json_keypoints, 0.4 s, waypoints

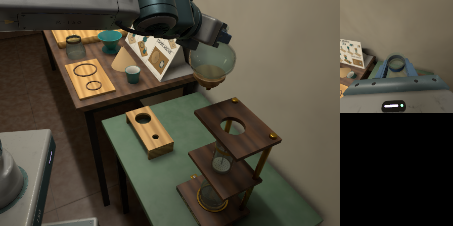R 627 73 1238, 70 53 -48, 61 -79 1, 44. Base. Camera 421 -467 1507, 15 73 -67, 99 -16 5
{"arm": {"points": [543.4, 9.1, 1296.3, 607.2, 98.3, 1238.0, 646.5, 47.6, 1238.7]}, "base": [0.0, 0.0, 0.000]}

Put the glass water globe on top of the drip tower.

{"arm": {"points": [566.2, -77.8, 1310.6, 646.7, -5.3, 1252.4, 672.1, -53.2, 1253.1]}}
